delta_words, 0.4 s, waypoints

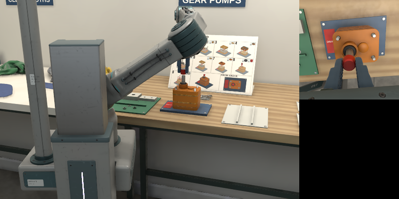R 137 326 1402, -1 100 0, 95 1 -32, 21. Camera 492, 0 31 95, 100 1 0

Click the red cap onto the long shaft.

R right 1 down 7 close 21
